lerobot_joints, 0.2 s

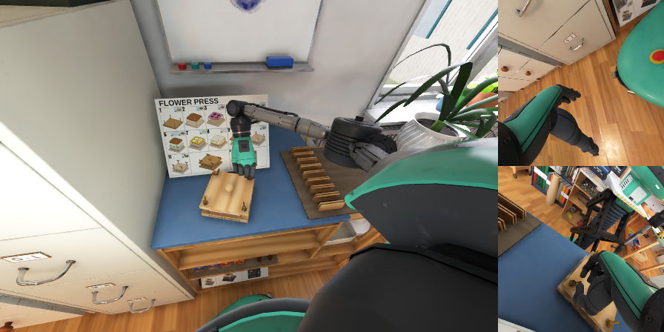R joints 65 44 -68 70 95 -110 -129, 447 -290 893, 1 -7 -100, -91 42 -4, 3, tips 18 34 107, 19 60 108, 6 43 74, -10 40 66, -21 39 60. L joints -15 39 -54 58 -43 -21 99, 50 375 457, -34 19 -92, -94 -2 34, 96, tips 15 12 123, 21 -106 124, 4 -106 125, -13 -107 122, -28 -104 102. Torso joints 310. Base. Head -33 43. Camera 97 -45 1367, 57 -40 -72, -54 -84 3
{"right_j1.pos": 65.1, "right_j2.pos": 44.2, "right_j3.pos": -67.8, "right_j4.pos": 69.6, "right_j5.pos": 95.1, "right_j6.pos": -109.9, "right_j7.pos": -128.6, "right_grip.pos": 3, "right_thumb_x.pos": 17.7, "right_thumb_y.pos": 33.7, "right_thumb_z.pos": 106.6, "right_index_x.pos": 18.5, "right_index_y.pos": 60.4, "right_index_z.pos": 107.8, "right_middle_x.pos": 6.3, "right_middle_y.pos": 43.4, "right_middle_z.pos": 74.1, "right_ring_x.pos": -9.9, "right_ring_y.pos": 40.4, "right_ring_z.pos": 65.9, "right_little_x.pos": -21.3, "right_little_y.pos": 39.0, "right_little_z.pos": 59.5, "left_j1.pos": -15.5, "left_j2.pos": 39.2, "left_j3.pos": -53.5, "left_j4.pos": 57.8, "left_j5.pos": -43.2, "left_j6.pos": -21.0, "left_j7.pos": 99.2, "left_grip.pos": 100, "left_thumb_x.pos": 15.0, "left_thumb_y.pos": 12.0, "left_thumb_z.pos": 123.1, "left_index_x.pos": 21.1, "left_index_y.pos": -105.7, "left_index_z.pos": 124.2, "left_middle_x.pos": 4.0, "left_middle_y.pos": -106.2, "left_middle_z.pos": 125.3, "left_ring_x.pos": -12.6, "left_ring_y.pos": -106.9, "left_ring_z.pos": 121.5, "left_little_x.pos": -28.2, "left_little_y.pos": -104.4, "left_little_z.pos": 102.2, "t1.pos": 309.9, "forward.pos": 0.0, "left.pos": 0.0, "turn_left.pos": 0.0, "pan.pos": -32.7, "tilt.pos": 42.7}

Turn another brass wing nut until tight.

{"right_j1.pos": 67.0, "right_j2.pos": 43.1, "right_j3.pos": -71.7, "right_j4.pos": 67.6, "right_j5.pos": 94.7, "right_j6.pos": -109.8, "right_j7.pos": -133.8, "right_grip.pos": 3, "right_thumb_x.pos": 17.8, "right_thumb_y.pos": 33.5, "right_thumb_z.pos": 105.8, "right_index_x.pos": 18.3, "right_index_y.pos": 59.8, "right_index_z.pos": 107.5, "right_middle_x.pos": 6.5, "right_middle_y.pos": 43.5, "right_middle_z.pos": 74.5, "right_ring_x.pos": -9.9, "right_ring_y.pos": 39.7, "right_ring_z.pos": 65.8, "right_little_x.pos": -21.4, "right_little_y.pos": 39.0, "right_little_z.pos": 59.2, "left_j1.pos": -15.6, "left_j2.pos": 39.3, "left_j3.pos": -53.5, "left_j4.pos": 58.1, "left_j5.pos": -43.1, "left_j6.pos": -21.1, "left_j7.pos": 99.1, "left_grip.pos": 100, "left_thumb_x.pos": 15.0, "left_thumb_y.pos": 12.0, "left_thumb_z.pos": 123.1, "left_index_x.pos": 21.1, "left_index_y.pos": -105.6, "left_index_z.pos": 124.2, "left_middle_x.pos": 4.0, "left_middle_y.pos": -106.2, "left_middle_z.pos": 125.3, "left_ring_x.pos": -12.6, "left_ring_y.pos": -106.9, "left_ring_z.pos": 121.5, "left_little_x.pos": -28.2, "left_little_y.pos": -104.4, "left_little_z.pos": 102.2, "t1.pos": 309.6, "forward.pos": 0.0, "left.pos": -0.1, "turn_left.pos": 0.0, "pan.pos": -32.7, "tilt.pos": 42.7}
